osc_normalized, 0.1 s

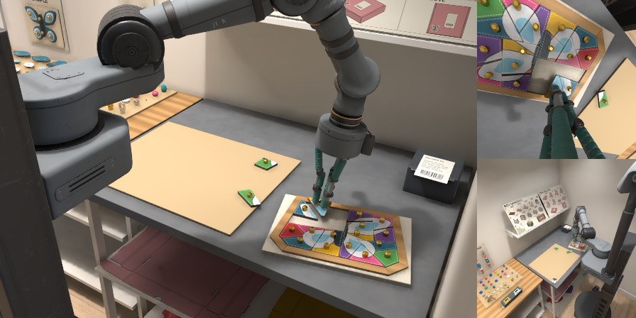R 499 -303 51, -6 11 -99, -97 23 9, 11. Base. Camera -350 -589 666, 74 45 -50, 52 -85 1

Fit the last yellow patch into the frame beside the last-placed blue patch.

[0.004, 0.004, -0.008, 0.000, 0.001, -0.014, 1.00, 0.000, 0.000, 0.000]
